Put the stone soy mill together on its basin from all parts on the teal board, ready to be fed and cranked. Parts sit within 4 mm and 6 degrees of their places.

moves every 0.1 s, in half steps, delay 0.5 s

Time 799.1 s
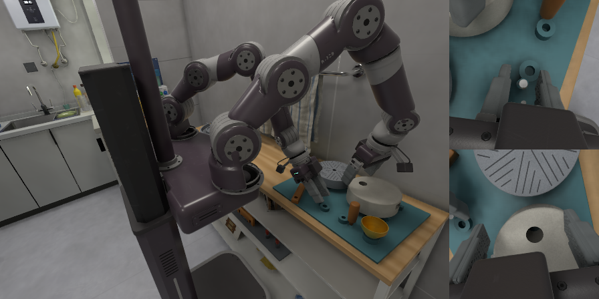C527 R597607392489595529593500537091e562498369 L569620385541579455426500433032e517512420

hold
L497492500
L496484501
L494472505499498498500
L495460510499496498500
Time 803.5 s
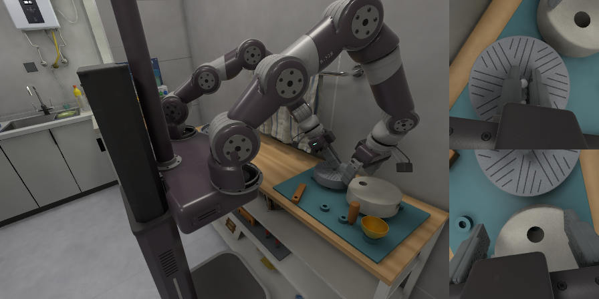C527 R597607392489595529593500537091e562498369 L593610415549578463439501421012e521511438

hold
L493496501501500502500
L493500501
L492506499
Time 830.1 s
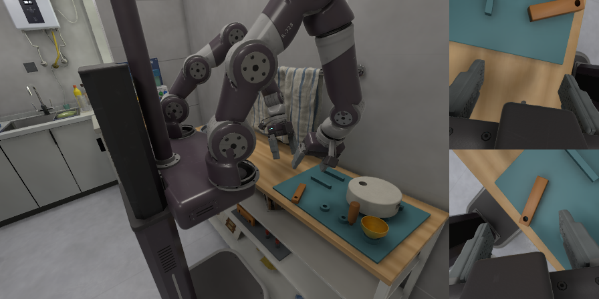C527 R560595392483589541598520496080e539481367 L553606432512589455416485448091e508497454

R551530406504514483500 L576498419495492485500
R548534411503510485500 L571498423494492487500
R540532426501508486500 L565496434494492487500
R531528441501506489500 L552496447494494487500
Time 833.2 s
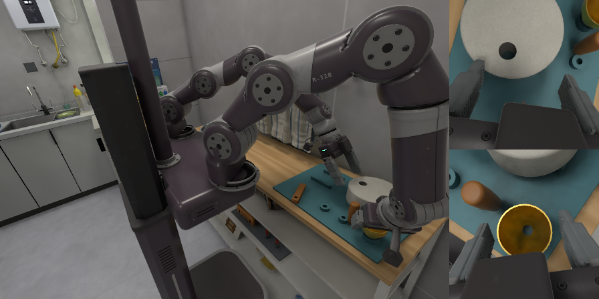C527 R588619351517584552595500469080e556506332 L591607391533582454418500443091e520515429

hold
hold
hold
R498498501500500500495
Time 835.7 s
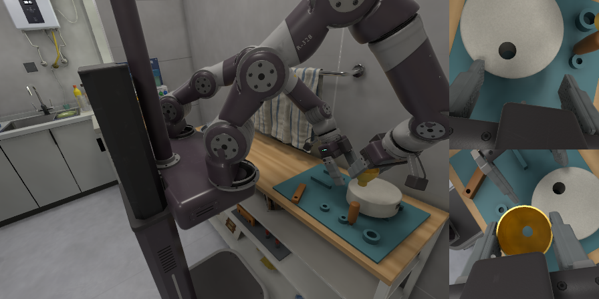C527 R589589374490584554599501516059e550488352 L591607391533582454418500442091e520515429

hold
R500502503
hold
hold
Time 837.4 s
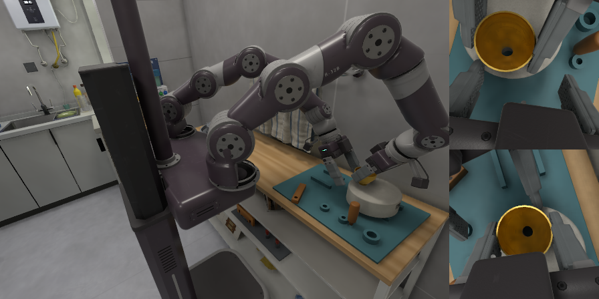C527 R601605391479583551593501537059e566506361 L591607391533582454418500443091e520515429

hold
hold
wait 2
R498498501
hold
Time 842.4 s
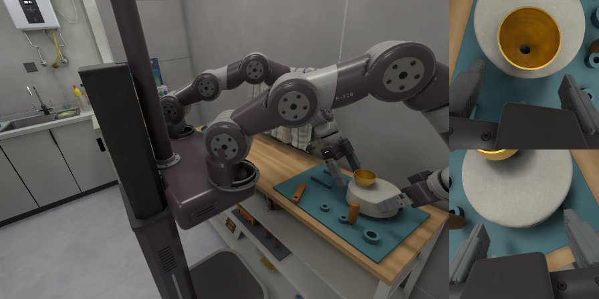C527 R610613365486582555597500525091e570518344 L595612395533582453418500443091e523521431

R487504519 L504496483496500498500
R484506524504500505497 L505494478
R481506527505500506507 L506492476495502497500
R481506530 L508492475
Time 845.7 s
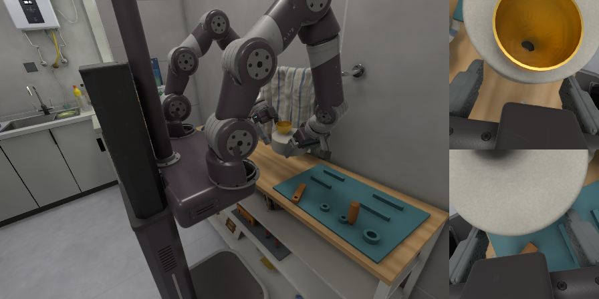C527 R557595423485582555597500526094e540484380 L543593449536581454422499437093e491486462

R427486618512494505500 L438504566495504494500
R430486621 L441504566
R434484623 L448504568
R444480622 L458504568
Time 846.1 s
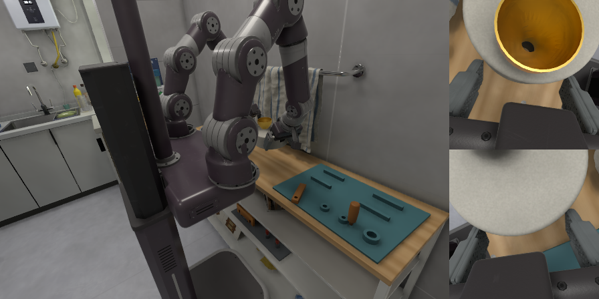C527 R542595441486582556596499527094e531484391 L527594468536581454423499437094e483485474

R453478620514494507500 L469502566495506494500
R467476612 L483500557
R478476600 L495500546
R488478581 L505500527
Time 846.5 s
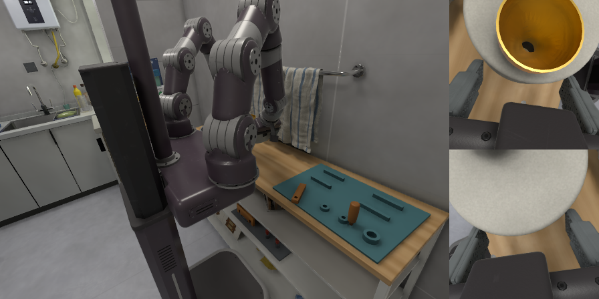C527 R527597464486582555596498528094e520487406 L512595490536581454423498436094e473489488

R492478565511496504500 L510498512
R494480548 L512498495
R492480536 L511498482
L509498474
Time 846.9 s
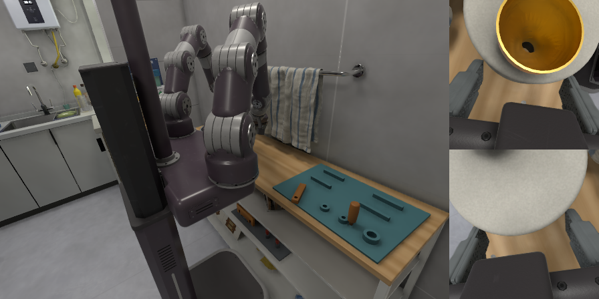C527 R520597481484582555596499529094e517491413 L505596507537581454424498435093e469493495

hold
L506496471
hold
B500501500
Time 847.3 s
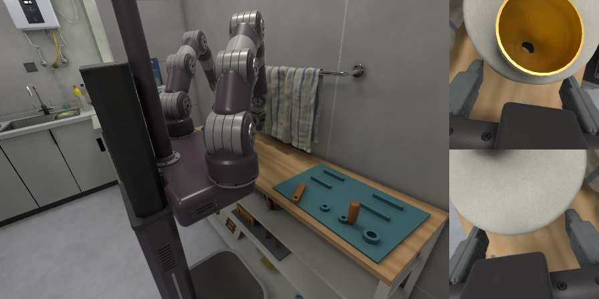C527 R521597490484582555596499529094e517494418 L505596516537581455424498435093e469497500

B500506500
B500517500
B500529500
B500541500
B500550500
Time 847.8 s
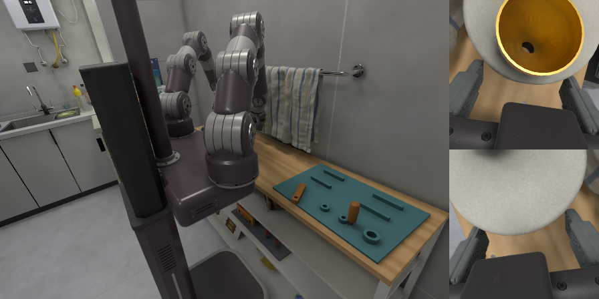C527 R521597491485582555596499529094e517494418 L506597517537581455424499435093e469497500

B500557500
B500562499
B500565499
B499565500
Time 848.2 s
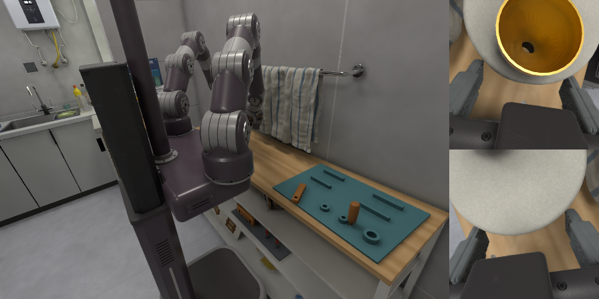C527 R517597497484582556596499529094e514494424 L502596523536582455424499435093e465497506

B499562500
B500556500
B500549500
B500540500
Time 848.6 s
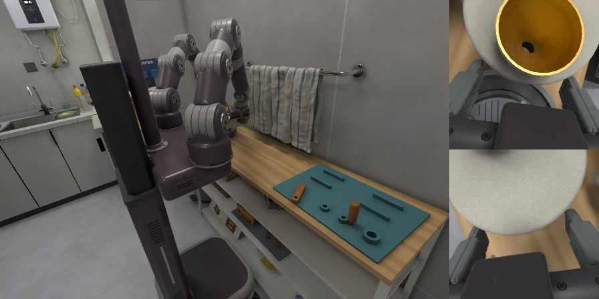C527 R503597518485582555596499528094e501494443 L488597544537581455424499435093e453497525

B500529499
B500517500
hold
hold
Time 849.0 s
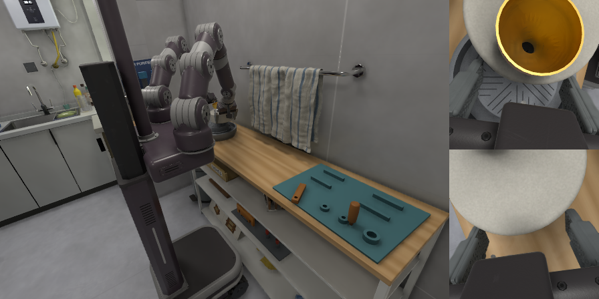C527 R490597540485582555596499529094e487494465 L475597566537581455424499435093e440497547

hold
hold
hold
hold
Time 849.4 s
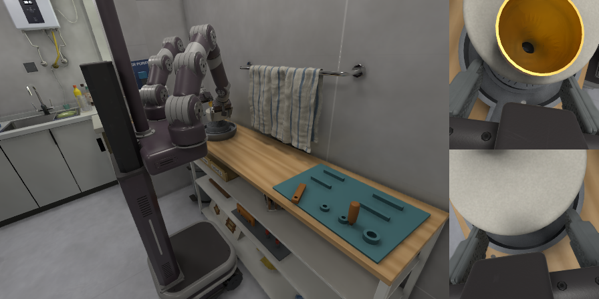C527 R484597549485582555596499529094e481494476 L469597575537581455424498435093e433497558

hold
hold
R487480525511496507500 L506498471
R484484527 L503504473492506497500
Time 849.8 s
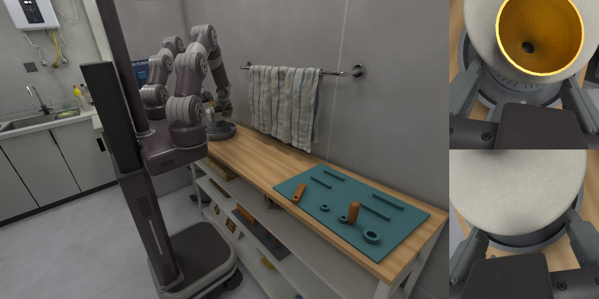C527 R485597548485582555596499528094e481494476 L470597574536581455424498435093e433497558

R481492530509496508500 L499512474492506499500
R479496531509496511500 L498516476490506501500
R479500531508496512500 L499518474489506499500
R481498530 L501518473489506499500
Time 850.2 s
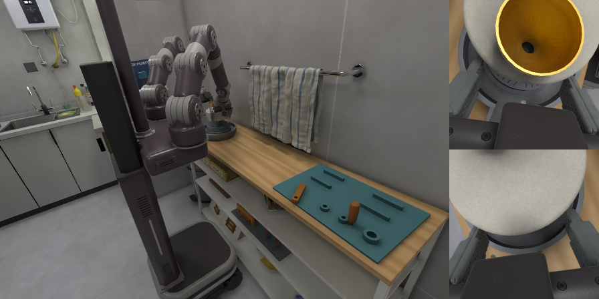C527 R484597549485582555596499528094e480494476 L469597574537581455424499435093e433497558

R484500527 L502518472
R485500526 L505518469
R488500526 L507518468
R488500526 L507518468
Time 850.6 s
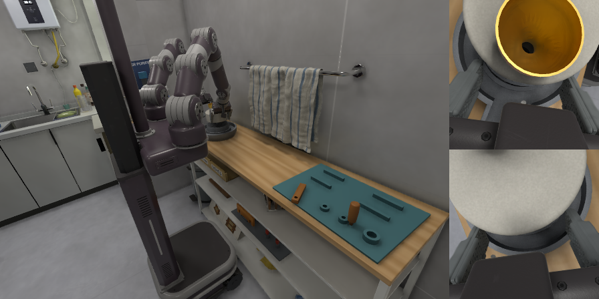C527 R483601550482582554596503529094e481496478 L468600575534582454424495435093e433499560

R488496526 L507514468
R488488526512496505500 L507508468
R488482526
hold
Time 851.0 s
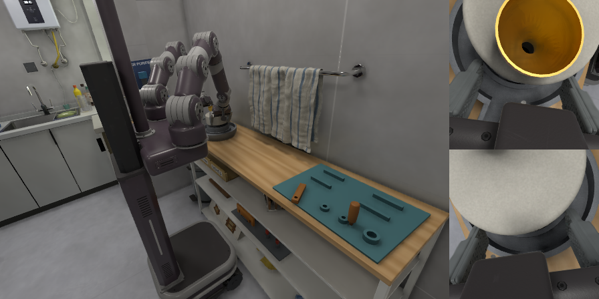C527 R482605550481582553596504528094e481500481 L467605576533582453424493435093e433503562

hold
R488480526511496504510 L506500471493506495510
R490482525
R491484521 L506500476
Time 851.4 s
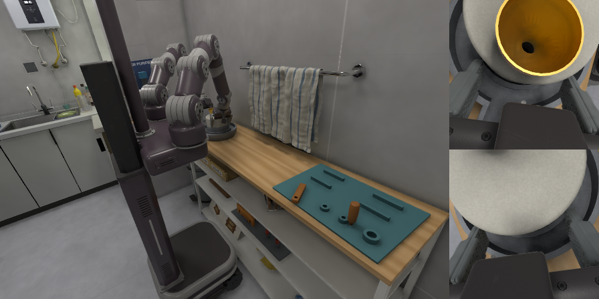C527 R482608550480582553596505529094e482502482 L467608576533582453424493435093e434505564

R493484516 L503498482
R497486508 L501496489
R500486497 L497494497
R507484481507498502500 L492490507
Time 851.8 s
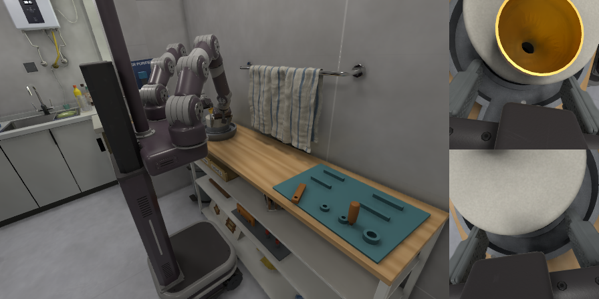C527 R482608550480582554596505529094e482503482 L467608576533582453424493435094e434506564

R514484461504502502500 L487488516
R526486441503510500500 L484490519503504497500
R534486426501518502500 L487496519506502498497
R544488413500526500500 L494504508507500496500
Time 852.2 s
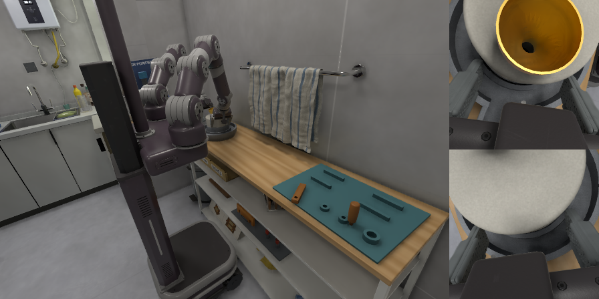C527 R482608550479581555596505529094e482503482 L467608576534580451424493436094e434506564

R550492402499532498500 L500510497507500496500
R554498393499536498500 L507510489507500496500
R555500392499540498500 L510508484506500498500
R555502392499540498500 L508504485
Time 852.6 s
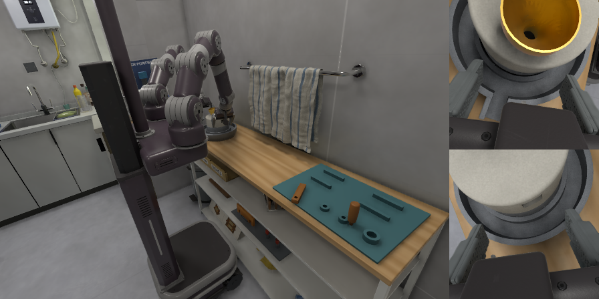C527 R486605541481579558597504525094e485499477 L465606580534580450422494438094e432507566

R555502392497540500500 L507500489
R557500391497540500500 L503496495
R557500391499540498500
R555502389499540498500
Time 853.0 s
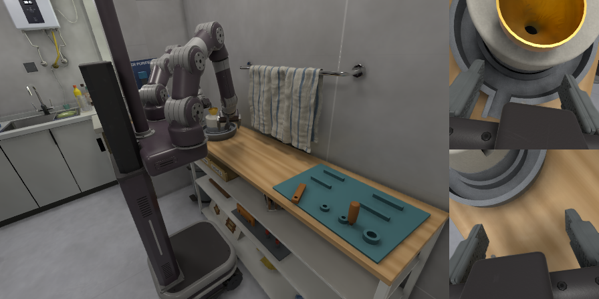C527 R497604521495579561600504502094e488494466 L465608579536581454422499438091e432507566

R555502389499540498460
R555500389499540498460
R555500389499542498464
R555502389497542500500
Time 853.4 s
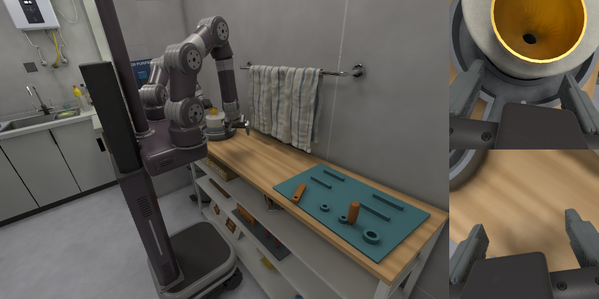C527 R509604499513580559596504474094e491491455 L466609578536582455422500438091e433507565

R557502388497542500500
R557500388497540497500
R555500387497540497500
R555500387497542500500
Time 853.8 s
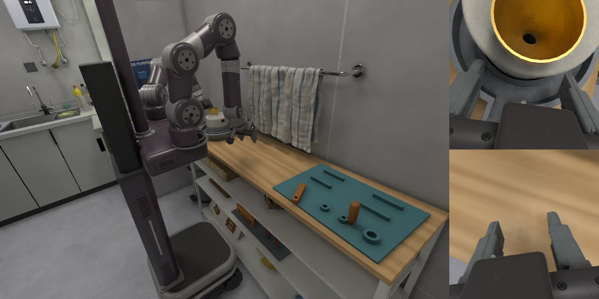C527 R520605476529579553585504448054e497490443 L466609578536582455422500438091e433507565

R555500387497542500500
R554502388499540498500
R553502386499540498500
R554500385499542498500
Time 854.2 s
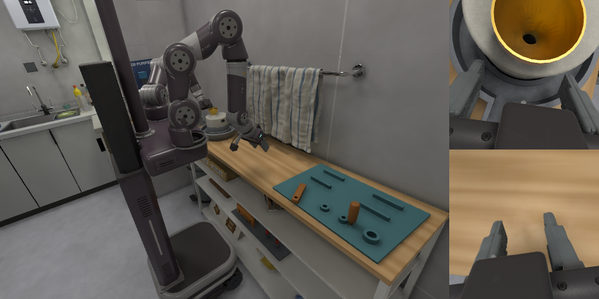C527 R532605453543580542567503426046e502491429 L466609578536582455422500438091e433507565

R554500385497542500500
R553500383497542500500
R551500385497540500500
R551500385499540498500
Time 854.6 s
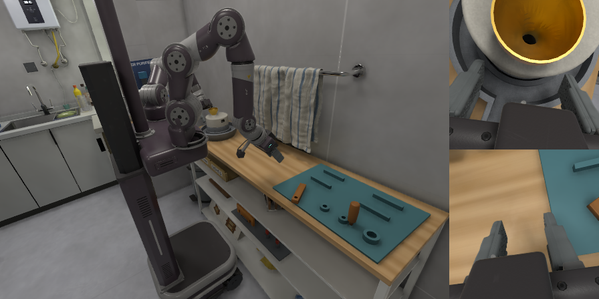C527 R543606430554580528544502410046e504491416 L466609578536582455422500438091e433507565

R551500385499542498500
R550500386497542500500
R547498389497540500500
R542498401499536498500
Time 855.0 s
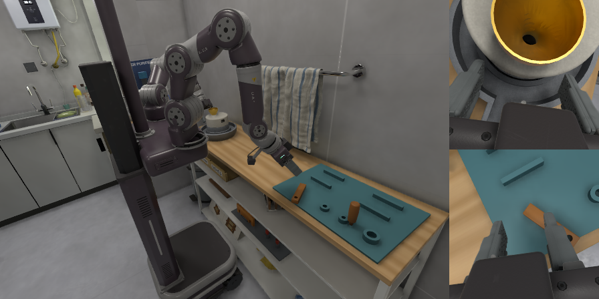C527 R554606407560580511517501401046e506493406 L466609578536582455422500438091e433507565

R535498415499530498500
R524498439497522500500
R516498460497514500500
R507498481
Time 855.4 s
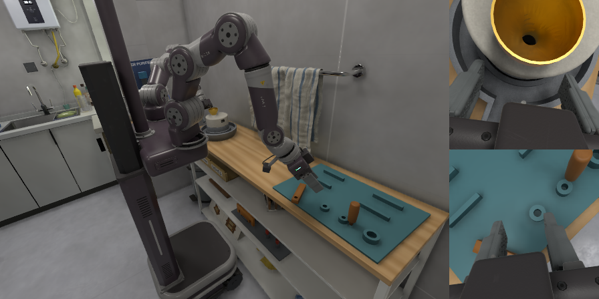C527 R565607384560580494488501401046e508496398 L467609578536582455422500438091e433507565

hold
hold
hold
hold
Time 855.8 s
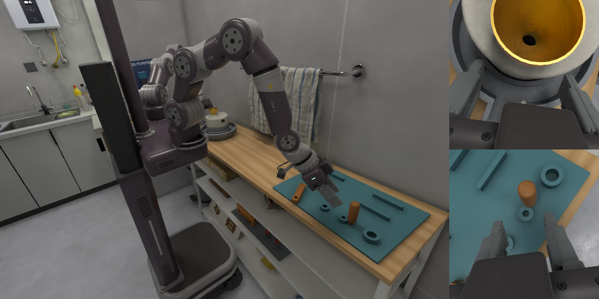C527 R571607368558579482470500405046e511499393 L467609577536582455422500438091e433507565

R500498500
R502498499 L500498497
hold
hold
hold
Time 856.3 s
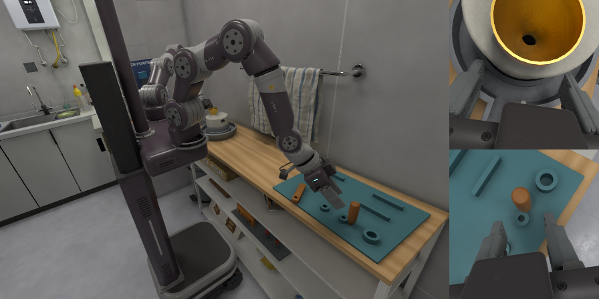C527 R572607367558579481469500405046e511500393 L467609578536582455422500438091e433507565

R503502497e495508504
R509510495e503516500
R516522491
R525530489
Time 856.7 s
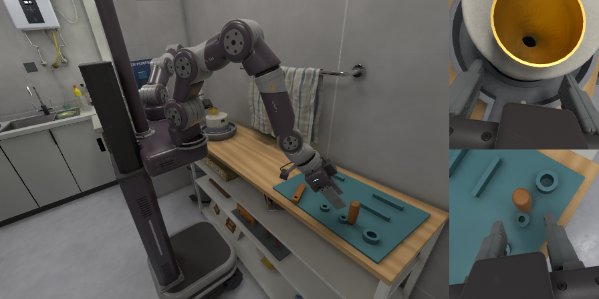C527 R572607367558579481469500405046e511500393 L467609577536582455422500438091e433507565

R531540487
R534542487 L499500498
R528536489
R519526492500502497460
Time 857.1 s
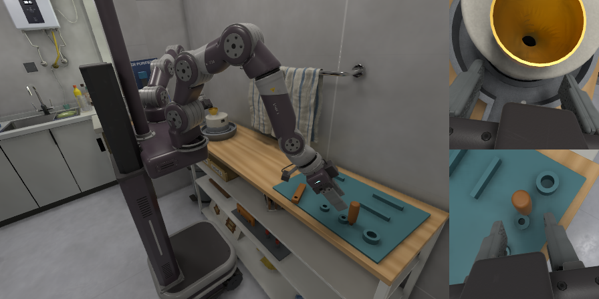C527 R574609366558579481469500405046e511502393 L467609577536582455422500438091e433507564

R509512495500502497460
R503504497500500500460
R500500500500500500490
R499500498500500500490
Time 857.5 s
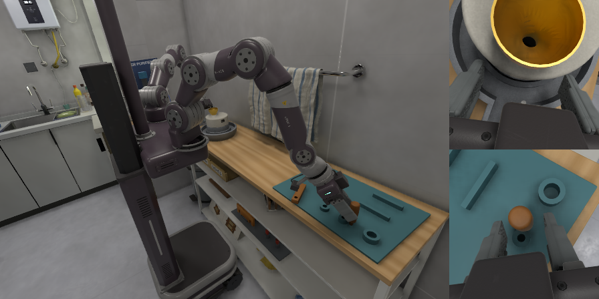C527 R581617364558579481469500405046e517510391 L467609577536582455422500438091e433507564

R497500500500500500490
hold
hold
hold
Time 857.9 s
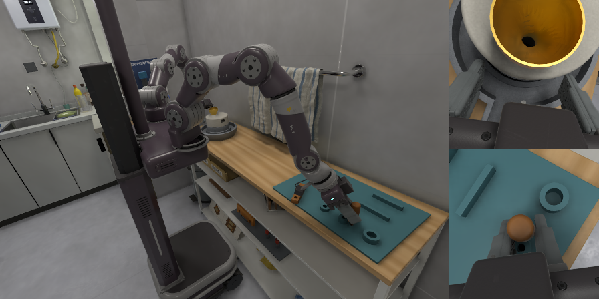C527 R583620363558579480468500405026e520514390 L467609577536582455422500438091e433507564

hold
R497496500
R495490504
R486480512500496500500
R474472522500494500500
R457470539500490500500
R442472555502486499500
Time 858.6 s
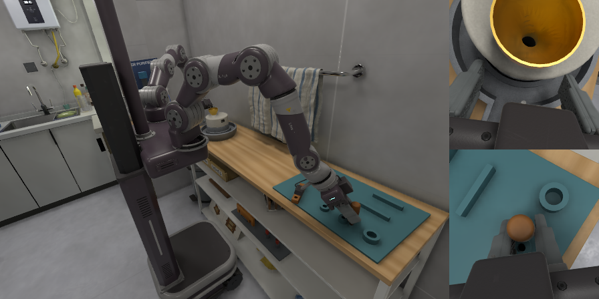C527 R583620363559579480468500405026e519514390 L467609577536582455422500438091e433507564

R427480568502484499500
R420486576500482500500
R419490577500480500500
R424494571502482499500
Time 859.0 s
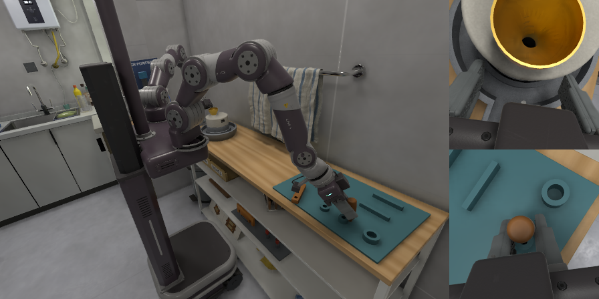C527 R580617365559579481470500405026e517510391 L467609577536582455422500438091e433507564

R436500558502484499500
R453504543500488500500
R471504528
R485504513
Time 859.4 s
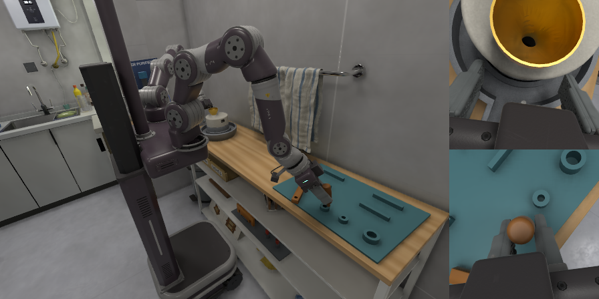C527 R566613379561578488481500402026e510502396 L467609577536582455422500438091e433507564

R494504505503498500500
hold
hold
hold
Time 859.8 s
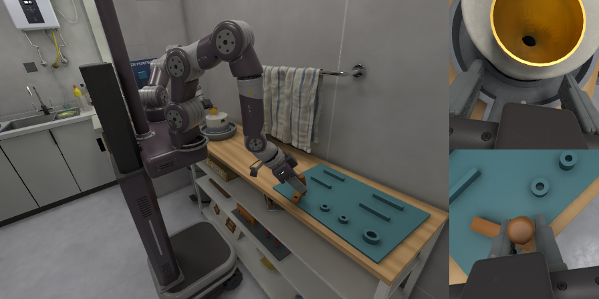C527 R553612391562578494491499400026e506499399 L467609577536582455422500438091e433507564

R494500500499500508500
R490502498497500515500
R490504498498500520500
R492504497498500520500
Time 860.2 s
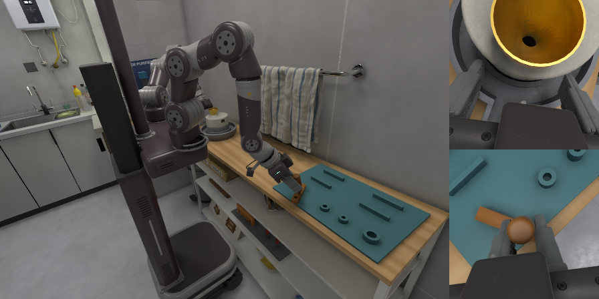C527 R551613393562578496493500400026e506500399 L467609577536582455422500438091e433507564

R494502500499500514500
hold
hold
hold
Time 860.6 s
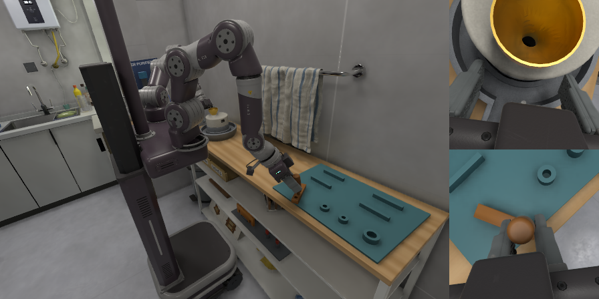C527 R550614393558581495493499400026e506498400 L467609577536582455422500438091e433507564

R497500497
R499502498
R499506498
R499508498
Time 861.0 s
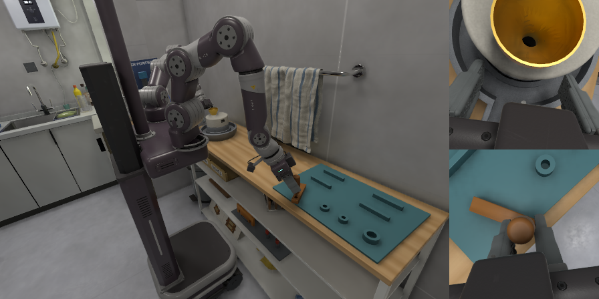C527 R549614393549587495493498400026e506497402 L467609577536582455422500438091e433507564

R499510498
R499510498
R497510500501500502500
R497510500
R497514500
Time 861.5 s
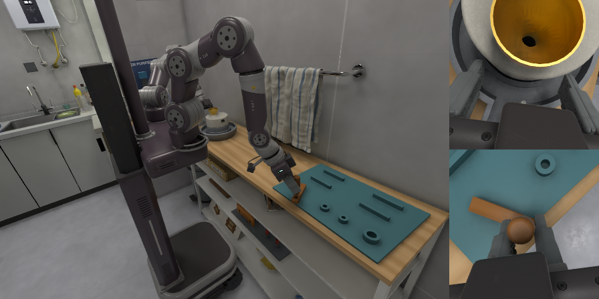C527 R549615393550587495493498400026e507497401 L467609577536582455422500438091e433507564

R494516500
R494516500501500504500
R496518501
R497518500
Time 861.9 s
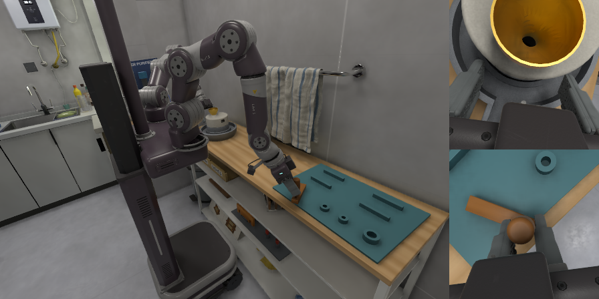C527 R549617393549587495493498400026e508499401 L467609577536582455422500438091e433507564

R496520501
R496518501501500504500
R496520501
R496520501
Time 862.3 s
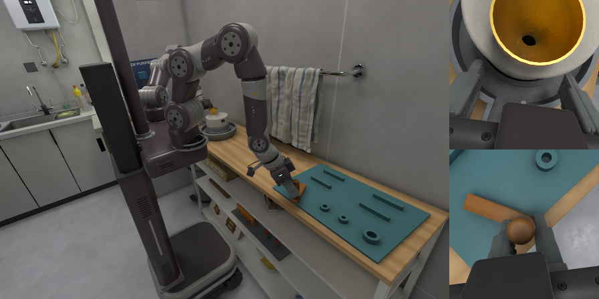C527 R549619393549587495493498400026e509501400 L467609577536582455422500438091e433507564

hold
hold
R496514501
R494506502
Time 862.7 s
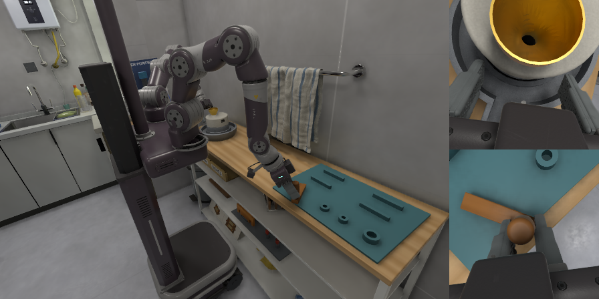C527 R549620393549587495493498400026e510502400 L466609577536582455422500438091e433507564

R492492509501498504500
R490476519500494503500
R486462539496488501500
R477460562494484502500
R469468584494478502500
